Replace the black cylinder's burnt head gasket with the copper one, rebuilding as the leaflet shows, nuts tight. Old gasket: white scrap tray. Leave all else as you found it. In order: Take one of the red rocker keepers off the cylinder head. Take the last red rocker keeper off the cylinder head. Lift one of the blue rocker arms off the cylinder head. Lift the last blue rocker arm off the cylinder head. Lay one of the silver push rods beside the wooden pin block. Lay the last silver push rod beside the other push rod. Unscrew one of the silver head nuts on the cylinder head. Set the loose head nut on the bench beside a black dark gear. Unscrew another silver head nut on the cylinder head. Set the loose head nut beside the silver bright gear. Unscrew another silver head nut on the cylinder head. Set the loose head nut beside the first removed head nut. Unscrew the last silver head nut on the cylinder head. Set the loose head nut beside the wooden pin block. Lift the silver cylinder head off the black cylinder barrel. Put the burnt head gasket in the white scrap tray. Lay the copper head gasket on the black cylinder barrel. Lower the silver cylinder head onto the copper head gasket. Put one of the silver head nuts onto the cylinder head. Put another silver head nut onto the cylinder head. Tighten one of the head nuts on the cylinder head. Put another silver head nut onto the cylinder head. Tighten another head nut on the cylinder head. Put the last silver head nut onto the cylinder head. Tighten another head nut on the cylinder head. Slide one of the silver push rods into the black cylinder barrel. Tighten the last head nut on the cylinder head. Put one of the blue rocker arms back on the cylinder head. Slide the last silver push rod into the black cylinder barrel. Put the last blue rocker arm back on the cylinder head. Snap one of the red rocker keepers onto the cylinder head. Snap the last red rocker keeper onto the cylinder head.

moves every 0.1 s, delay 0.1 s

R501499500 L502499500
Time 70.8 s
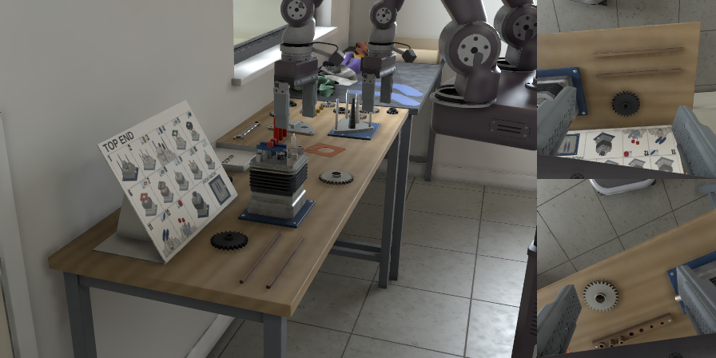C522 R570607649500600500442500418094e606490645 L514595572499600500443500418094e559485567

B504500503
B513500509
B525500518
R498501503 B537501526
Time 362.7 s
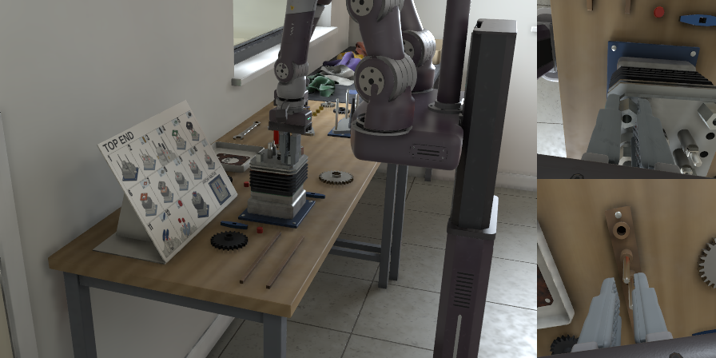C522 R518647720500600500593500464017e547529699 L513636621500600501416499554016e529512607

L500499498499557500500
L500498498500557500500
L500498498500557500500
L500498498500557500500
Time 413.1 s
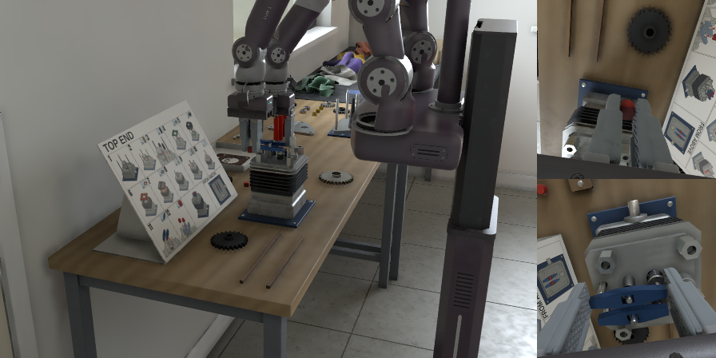C522 R503630642500600500594500465071e551524655 L489622602500600500406500534015e526506590

R500501499
R501501498
hold
R502501498
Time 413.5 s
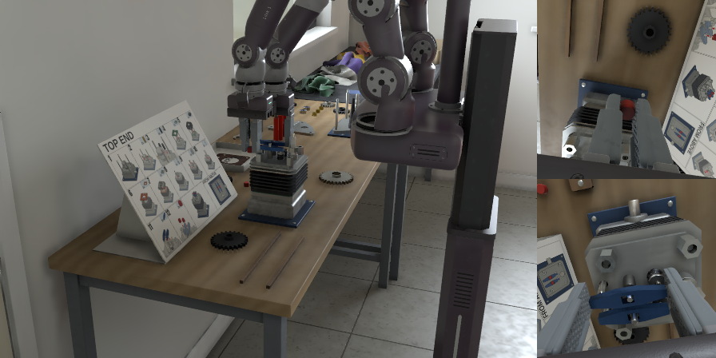C522 R503630642500600500594500465071e551524655 L489622602500600500406500534015e526506590

R503501498
R504501498
R504501498
R504501499
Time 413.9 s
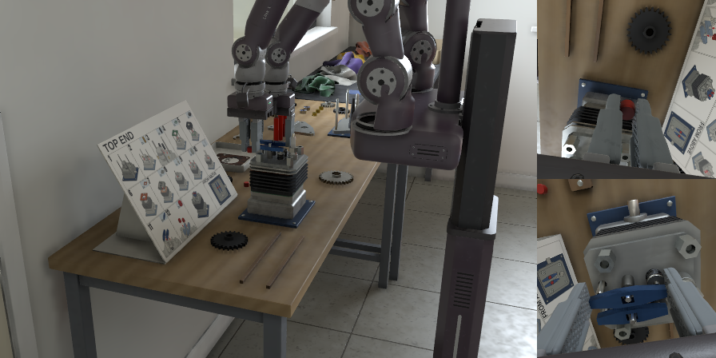C522 R504630642500600500594500465071e551524655 L489622602500600500406500534015e526506590

R504501500
R503501501
R502501502
R501501503
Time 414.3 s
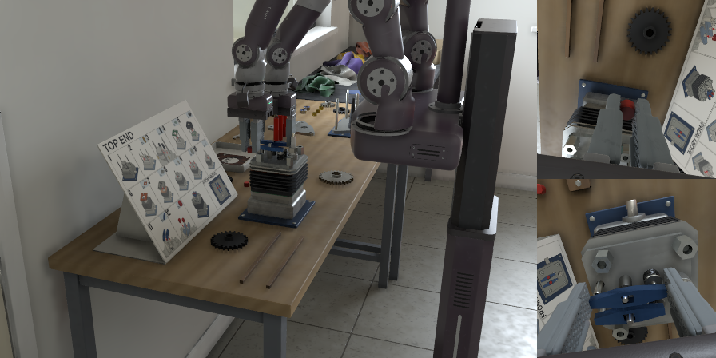C522 R504630642499600500594500465071e552524655 L489622602500600500406500534015e526506590

L501499501
R500501502
R500501502
R499501502
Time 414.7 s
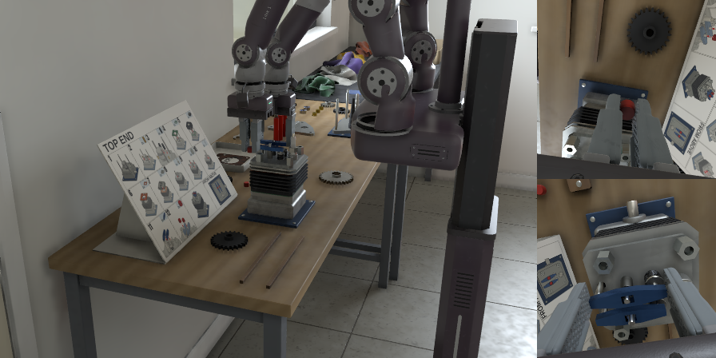C522 R504630642500600500594500465071e551524655 L489622602500600500406500534015e526506590

R499501501
R500501500
R501501499
R502502499
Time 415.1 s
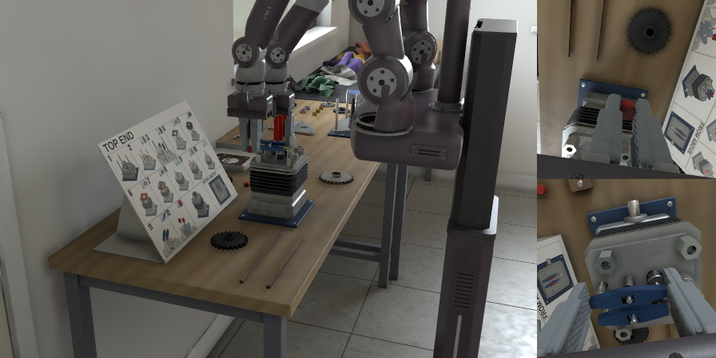C522 R503630642500600500594500465071e551524655 L489622602500600500406500535015e526506590

hold
R503503499
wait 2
R501502500
R501501501
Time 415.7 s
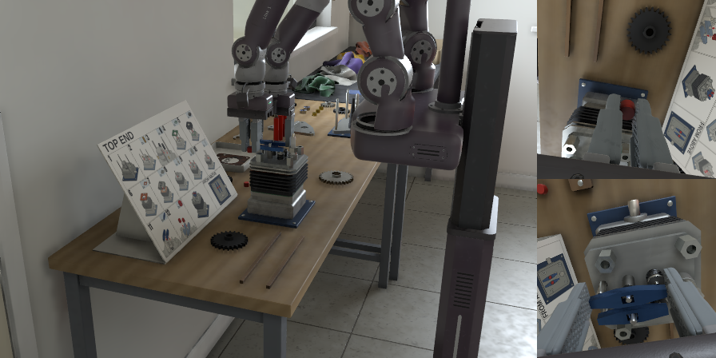C522 R503630642499600500594500465071e551524655 L489622602500600500406500534015e526506590

R500501500
R501501499
hold
R502501498
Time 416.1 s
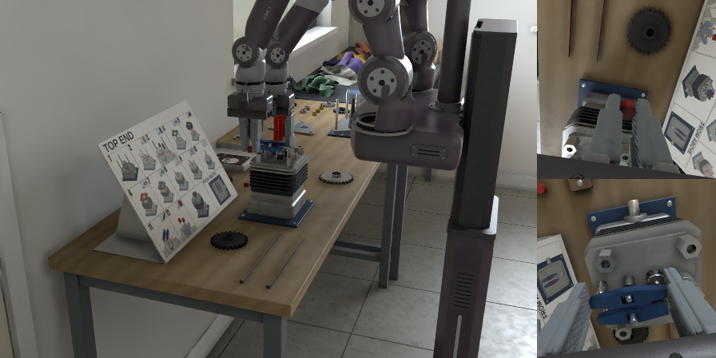C522 R503630642500600500594500465071e551524655 L489622602500600500406500534015e526506590

R503501498
R504501497
R505501498
R504501499
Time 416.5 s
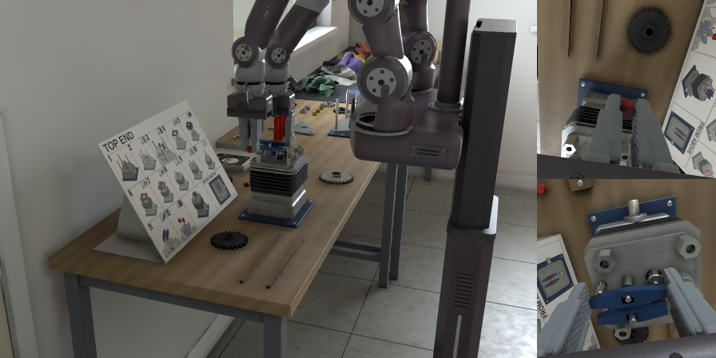C522 R504630642500600500594500465071e551524654 L489622602500600500406500535015e526506590

R503501500
R503501501
R503501502
R502501503
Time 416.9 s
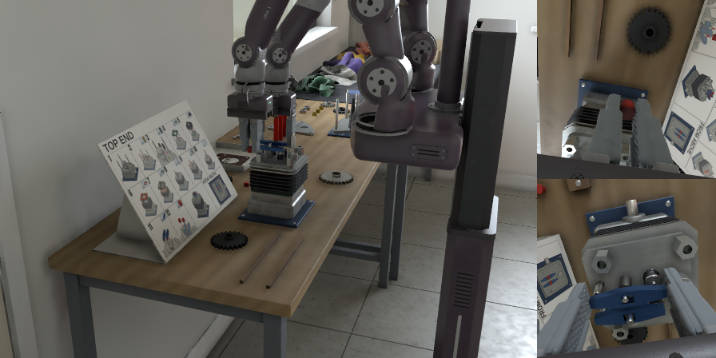C522 R504630642499600500594500465071e552524655 L489622602500600500406500534015e526506590

R501501503
R500501503
hold
R499501502
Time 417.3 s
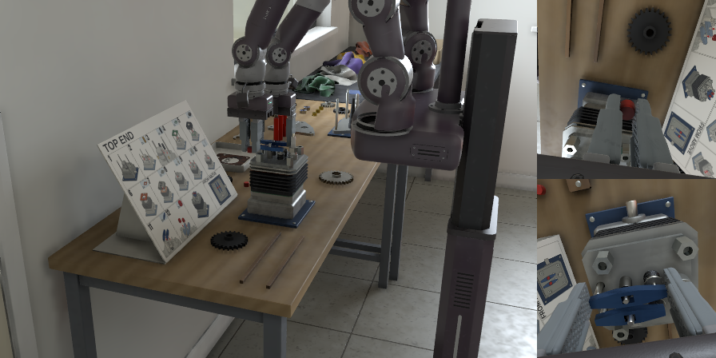C522 R504630642500600499594500465071e551524655 L489622602500600500406500534015e526506590

R499501501
R499501500
R501501500
R503502499
